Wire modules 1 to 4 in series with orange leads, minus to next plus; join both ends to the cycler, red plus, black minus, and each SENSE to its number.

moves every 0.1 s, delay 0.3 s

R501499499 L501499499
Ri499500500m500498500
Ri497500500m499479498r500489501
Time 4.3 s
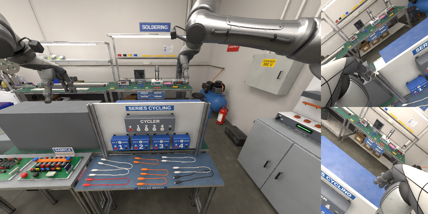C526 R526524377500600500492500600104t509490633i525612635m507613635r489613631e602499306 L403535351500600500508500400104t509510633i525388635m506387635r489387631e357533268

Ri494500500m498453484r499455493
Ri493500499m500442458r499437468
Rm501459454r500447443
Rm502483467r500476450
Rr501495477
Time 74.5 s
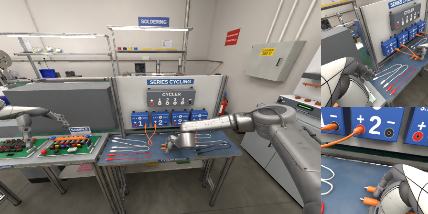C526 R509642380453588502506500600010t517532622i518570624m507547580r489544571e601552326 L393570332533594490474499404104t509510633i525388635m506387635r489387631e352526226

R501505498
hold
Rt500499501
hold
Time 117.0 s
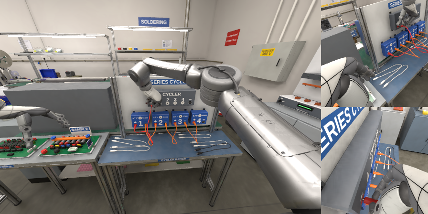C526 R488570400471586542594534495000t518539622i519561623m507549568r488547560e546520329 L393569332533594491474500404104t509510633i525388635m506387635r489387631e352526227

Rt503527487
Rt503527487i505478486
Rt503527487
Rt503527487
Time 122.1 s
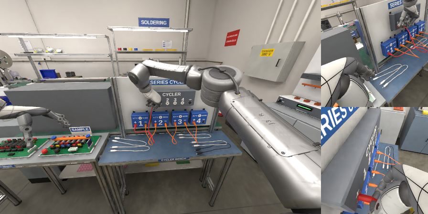C525 R488571398471586541594534495000t518542621i519560622m507548568r489547560e547521331 L393569333533594491474500404104t509510633i525388635m506387635r489387631e352527228

Rt504531483i507471478
R502500504t502522490i505478486m500499503r500498502
R502500499t500505498i501495496m500499506r500497507
R501499498t498492501i499508501m499499511r500498506
R501499498t498490501i498510501r500498507
R502497496t498489502i498510502m500500505r500499506
R502496494t499494501i499505501m500500502
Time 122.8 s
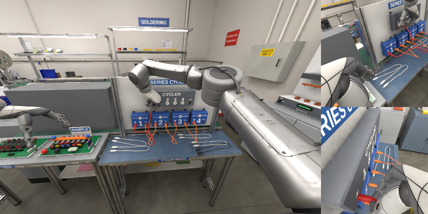C526 R488571397471586542594534495000t518541621i519561622m507547572r489544565e548520329 L393569333533594490474499404104t509510633i525388635m506387635r489387631e352526227

R504491491t500499500i500501500m500500502
R506486486500499500500i500499500
R510481478501493499500
R513480470501487498500t500501500
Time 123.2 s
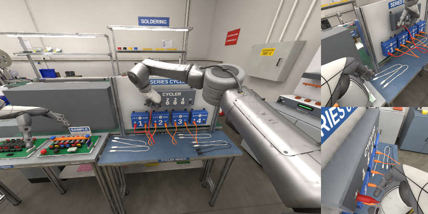C526 R488571396471586542594534494012t516530622i518571624m507547579r489543571e548520329 L393569332533594490474499404104t509510633i525388635m506387635r489387631e352525226

R515486465502484498500
R516497462502483497500
R515510464502482497500
R514521467501482497500
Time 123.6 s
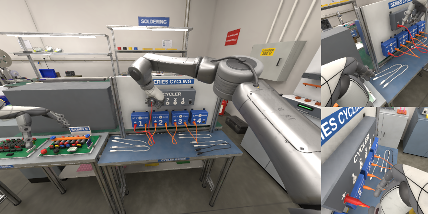C526 R492563385467586540594532507011t517531622i518571624m507547580r489543572e563512326 L393569332533594490474499404104t509510633i525388635m506387635r489387631e352525226

R513528471501482497500
R512531474502482497500
R512532474502482497500
R511532475501482497500
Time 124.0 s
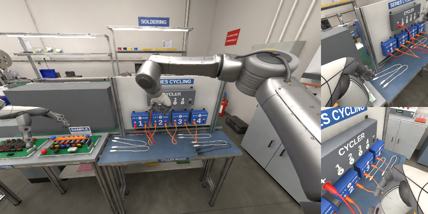C526 R497567372462586534591528530011t517532622i518570624m507547580r489543572e574511325 L393569332533594490474500404104t509510633i525388635m506387635r489387631e352526226

R511532475501482497500
R512531474502482497500
R512527473502484497500
R511520475501488498500
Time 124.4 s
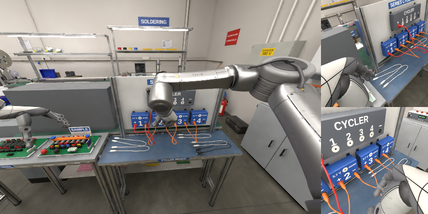C526 R502583359457587525578522558011t517532622i518570624m507547580r489543572e587517324 L393569332533594490474500404104t509510633i525388635m506387635r489387631e352526226

R507511484501493499500
hold
hold
hold
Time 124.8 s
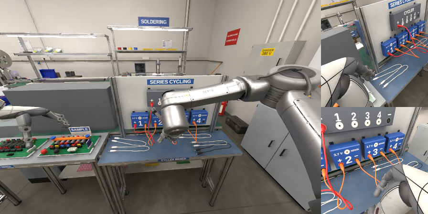C526 R506594348455588518565518574011t517532622i518570624m507547580r489543572e593520323 L393569332533594490474499404104t509510633i525388635m506387635r489387631e352526226

hold
hold
B500497500
B500487500
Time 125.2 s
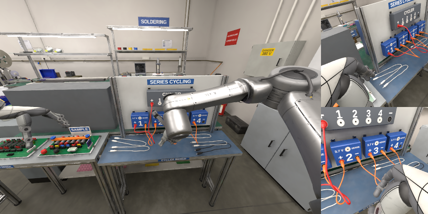C526 R506595348456588518564517575011t517532622i518570624m507547580r489543572e593521323 L393569332533594490474499404104t509510633i525388635m506387635r489387631e352526226

B500473500
B500459500
B501449500
B501443500
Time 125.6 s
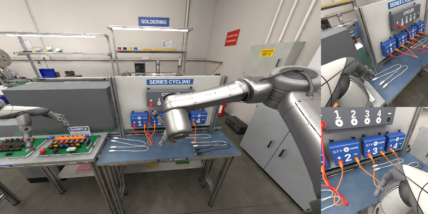C526 R507595348456588518564517575011t517532622i518570624m507547580r489543572e594520323 L393570332533594490474500404104t509510633i525388635m506387635r489387631e352526227

B500440500
B500442500
B500448499
B500456499
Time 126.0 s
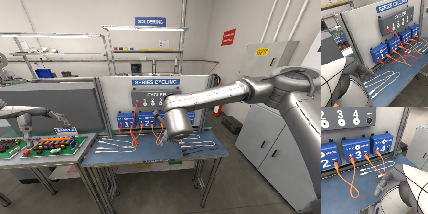C526 R507595348455588518564517575011t517532622i518570624m507547580r489543572e590521323 L393569332533594490474499404104t509510633i525388635m506387635r489387631e348526226

B500467500
B501481500
hold
hold
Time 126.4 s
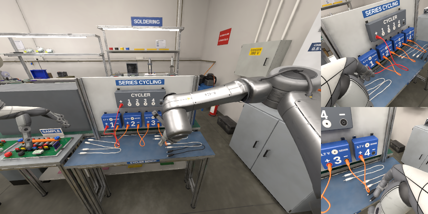C526 R506595348455588518564518575011t517532622i518570624m507547580r489543572e590520323 L392569332533594490474499404104t509510633i525388635m506387635r489387631e349526226

hold
hold
hold
hold
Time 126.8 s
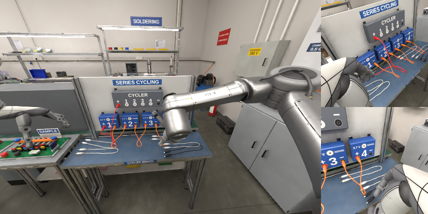C526 R506595348456588518564517575011t517532622i518570624m507547580r489543572e593520323 L393569332533594490474499404104t509510633i525388635m506387635r489387631e352526226

hold
hold
hold
hold
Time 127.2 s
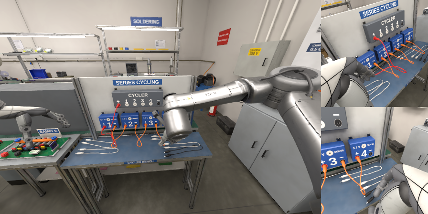C526 R506595348455588518564517575011t517532622i518570624m507547580r489543572e593520323 L393569332533594490474499404104t509510633i525388635m506387635r489387631e351526226

R507513504502494500500
R513528508503489499500
R517536507504486499500
R519537503504485499500
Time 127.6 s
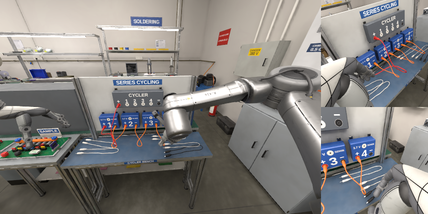C526 R506595348455588518563517576011t517532622i518570624m507547580r489543572e593520323 L393569332533594490474499404104t509510633i525388635m506387635r489387631e352526226

R520538501504485499500
R519538502505484499500e524521492
R517537507505484499500e519520493
R514536514504485499500
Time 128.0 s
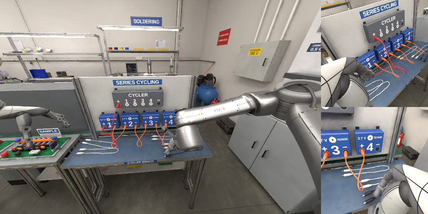C526 R514613351454588512544511589011t517532622i518570624m507547580r489543572e605532321 L393569332533594491474500404104t509510633i525388635m506387635r489387631e352526226

R510532523504485499500
R507527529504485499500
R504520530504487499500
R501513527503491500500
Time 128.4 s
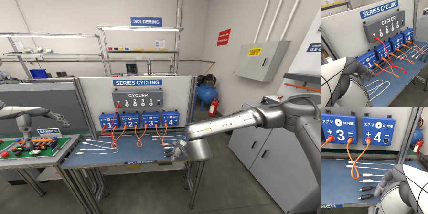C526 R519629357453588506521504598011t517532622i518570624m507547580r489543572e612541319 L393569332533594491474500404104t509510633i525388635m506387635r489387631e351526226

R500506516502495500500
hold
R501499500
hold
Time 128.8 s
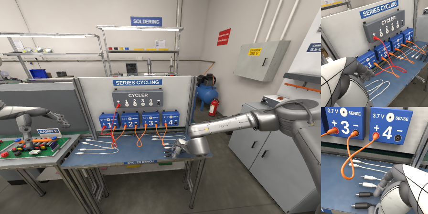C526 R520636368453588503506500600011t517532622i518570624m507547580r489543572e611543320 L393570332533594490474499404104t509510633i525388635m506387635r489387631e352526226

hold
hold
hold
R500499499
hold
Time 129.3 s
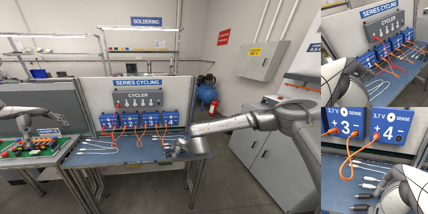C526 R520636368453588503506500600011t517532622i518570624m507547580r489543572e611543320 L393569332533594490474499404104t509510633i525388635m506387635r489387631e352526226

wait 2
R494507498500501501500
R488514496e488513509
R488514496
R492511496
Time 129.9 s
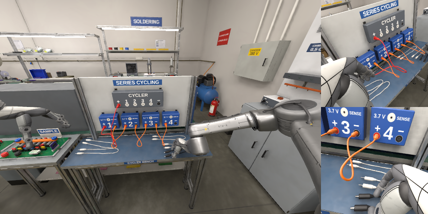C526 R519636368453588503507500600011t517532622i518570624m507547580r489543572e611543320 L393569332533594490474499404104t509510633i525388635m506387635r489387631e352526226

R498506495
R501503493
R501505494
R501507497i500499500
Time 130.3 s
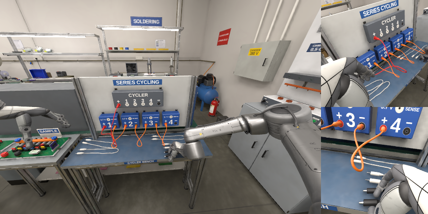C526 R515642367453588504507500600011t517532622i518570624m507547580r489543572e607549323 L393569332533594490474499404104t509510633i525388635m506387635r489387631e352526226

hold
hold
hold
Ri499502501
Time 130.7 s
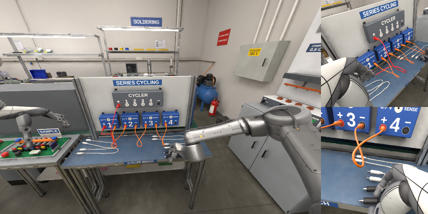C526 R515643366453588505508499600010t517532622i518568623m507547580r489543572e607550323 L393569332533594491474500404104t509510633i525388635m506387635r489387631e351526227

Rt500501500i499500501
Rt501505500i500497501
Ri500497501
R500501498t501505500i501496501
Rt501505500i500497501
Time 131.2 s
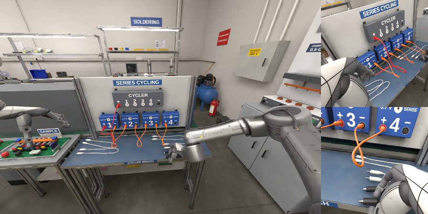C526 R515643366453588505508498600009t517532622i518568623m507547580r489543572e608551323 L393569332533594491474500404104t509510633i525388635m506387635r489387631e351526227

Rt500502499i500499499
R501501499t501507497i501494497m500500497r500500497
R508501504t501511495i502489494
R515500509t501512495i502489495m500500496r500500497
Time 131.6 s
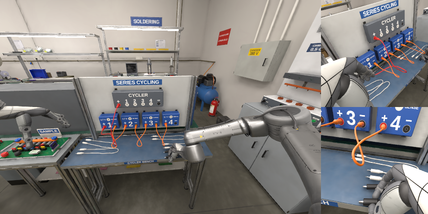C526 R515643365453588504508499600002t517537623i519564624m507547580r489543572e607551323 L393569332533594491474500404104t509510633i525388635m506387635r489387631e352526226

R520499513t501515495m500500497r500500497
R521499515t502516495i501495499m500500497r500500497
R514499512t503519493i500498500m500500497r500500497
Rt502521493i500497499m500500497r500500497
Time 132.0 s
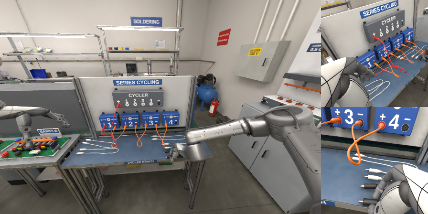C526 R518644367453588503507500600003t517534622i520560620m507547577r489543569e609550322 L393569332533594491474500404104t509510633i525388635m506387635r489387631e352526227

R506501508t503522492m500500497r500501497
Rt503522492m500500497r500501497
Rt502517495
R506500507502501499500t501506499i501500500m500500501r500499501
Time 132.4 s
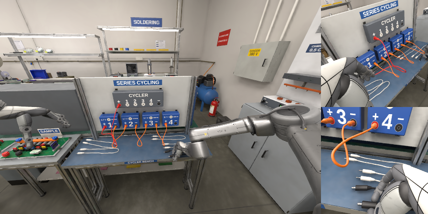C526 R522643369452588503507501600006t516529624i520555620m507547573r489543565e611549321 L393569333533594491474500404104t509510633i525388635m506387635r489387631e351526228

R505499507504502499500t500501500i500501500r500499502
R504499505503501499500t500501500
Ri499502500
R503502502t501503499i500502500
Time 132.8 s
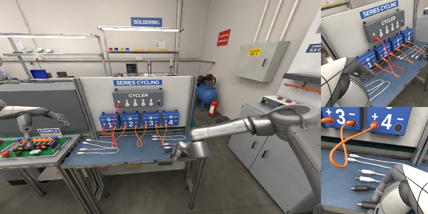C526 R522643370453588503508500600008t515526625i521554619m507547571r489544562e611549321 L393569333533594491474500404104t509510633i525388635m506387635r489387631e351527228

R503504501t500502499i499504501
hold
hold
Rt500503500i500501500
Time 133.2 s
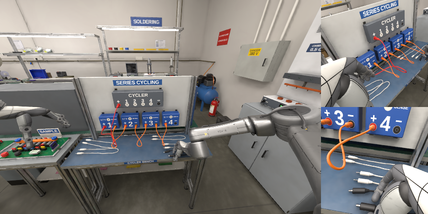C526 R522643370453588505508498600013t515522625i520556619m507547572r489543564e611549320 L393569332533594491474500404104t509510633i525388635m506387635r489387631e352526227

hold
R503501499t501504500
R506495492500499500500
R509488486t501504501
R510481492500498500500t500503500i499504501m500500502r500500502
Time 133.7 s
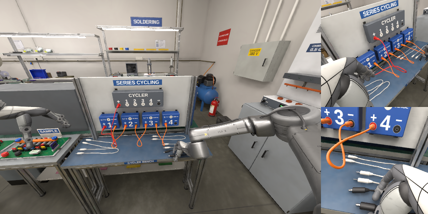C526 R523643370453588505508498600015t515522624i520559620m507547572r489543564e611549321 L393569332533594491474500404104t509510633i525388635m506387635r489387631e352526227

R509480502t501503499i499507503m500501504r500500505e503479495
R500494504t501504499i499508503m500501504r500500505
R490509501t501504499m500501504r500500504
R488514499i499503501r500500503
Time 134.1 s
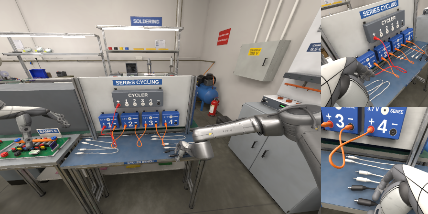C526 R526638367453588504507499600012t516526624i519562620m507547573r489543565e615543317 L393569332533594491474500404104t509510633i525388635m506387635r489387631e351526226

R492512499t500502499i499502501m500499503
R497510498m500500502
R499507499m500500502
R500504499m500500501
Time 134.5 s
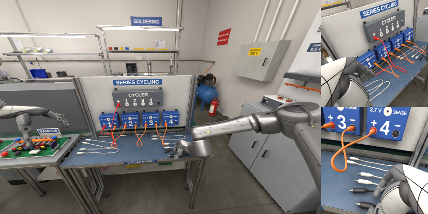C526 R523640368454588504506499600011t516530623i519568623m507548578r489543570e612546319 L393569332533594490474499404104t509510633i525388635m506387635r489387631e352526226

hold
Rt500500501
hold
Ri500499501
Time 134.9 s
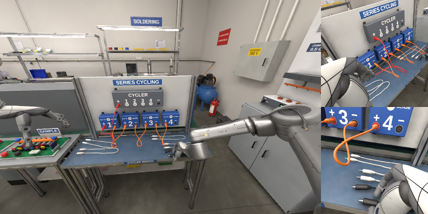C526 R522643368453588504506499600011t517532622i518569623m507547580r489543571e611549320 L393569332533594491474500404104t509510633i525388635m506387635r489387631e351526227

R501503499t501504501i501496501
R501504499
Ri500495500
Rt501504501i500495500
Ri500495500
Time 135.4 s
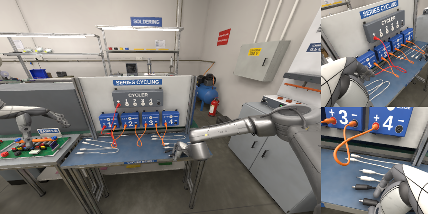C526 R522643368453588504506499600007t517534622i519567624m507547580r489543571e611549320 L393569332533594491474500404104t509510633i525388635m506387635r489387631e351526227

Rt500499500i500501500
Rt500505498i501495497m500500499r500500499
R501503499499500500500t501511496i502489494m500500496r500500497
R501499499t501516495i503484492
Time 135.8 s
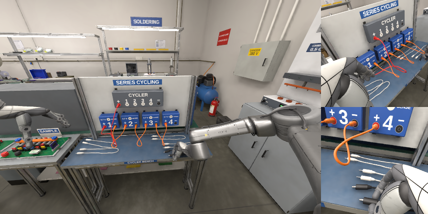C526 R522643368453588504506499600002t517536622i519563624m507547580r489543571e611549320 L393569332533594491474500404104t509510633i525388635m506387635r489387631e351526227

R501493500499500501500t501515495m500500497r500500497
R501481498498503502500t501513496i502488494m500500497r500500497
R502470495498508502500t500507498i499493497m500500497r500500497e503479496
R502464494498513502500t500505498i499495498m500500497r500500497
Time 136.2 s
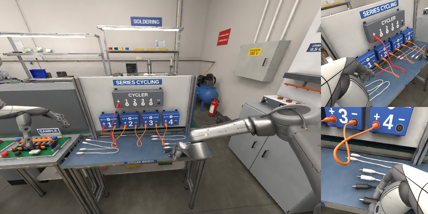C526 R522643368453588503506500600000t518538621i520561622m507547576r489543569e611548320 L393569332533594490474499404104t509510633i525388635m506387635r489387631e351526226

R502463494497516502500t500507498m500500497r500501497
R500464495496517503500t501509497i502492496m500500497r500501497
R498463496496517503500t501511497i502491496m500500497r500501497
R497463498496517503500t501512496i502489495m500500497r500501498e491478501
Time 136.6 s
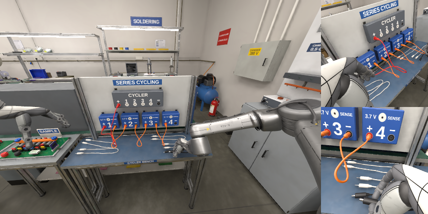C526 R522632367451587506518503598001t518537621i519561623m507547573r489543565e613541318 L393569332533594491474500404104t509510633i525388635m506387635r489387631e351526226

R496463498496517503500t501514495i502487493m500501498
R495462499496517502500t501515494i502485492m500501498r500501499
R495463500496517502500t501515494i502486492r499501499
R495463500496517503500t502516494i503485492r499501499
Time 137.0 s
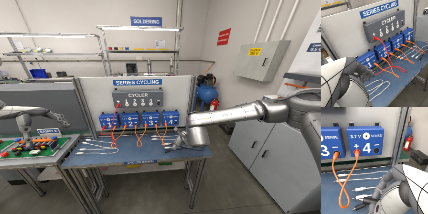C526 R521616365450585514542510590000t518538622i520562623m507547569r489545562e611533317 L393569332533594490474499404104t509510633i525388635m506387635r489387631e351526226

R494463500496518503500t502516494
R493463502496518503500t502516494
R491464505496517503500t502516494e478481504
R488468510497517502500t502516494
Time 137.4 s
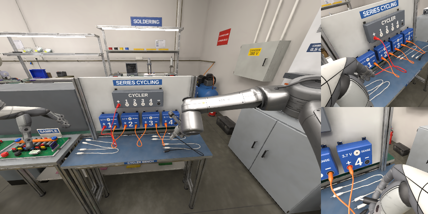C526 R519598366452584523566518573000t518538621i519561623m507548567r489546560e605523318 L393569332533594490474499404104t509510633i525388635m506387635r489387631e352526226

R485471515497517502500t502516494
R483476519496517503500t502516494
R481480522497517503500t502516494
R481482524497517503500t502516493
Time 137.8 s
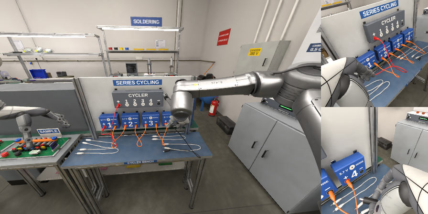C526 R515585369455584530580523555000t518538622i519561623m507548567r488546560e597517320 L393569332533594490474499404104t509510633i525388635m506387635r489387631e351526226

R481483526497518503500t502516493
R483486528497517503500t502516494
R485490528498516503500t502516494
R490493526498514503500t502516494
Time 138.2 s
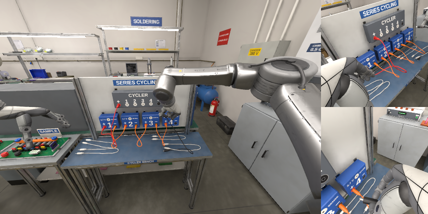C526 R507576379460584536590529531000t518538622i519561623m507548567r488546560e583515324 L393569332533594490474499404104t509510633i525388635m506387635r489387631e352526226

R494496522499510502500t502516494
R497498513t502516494
R500499503501501500500t502516493
Rt501514495i502487494
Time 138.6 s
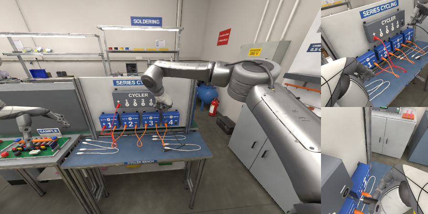C526 R500571391466585541594534506000t518538622i519561623m507548567r488546560e567517328 L393569332533594490474499404104t509510633i525388635m506387635r489387631e352526226

Rt500508497i501492497
Rt500506498i501494498
Rt500506498i501493497
Rt500507498
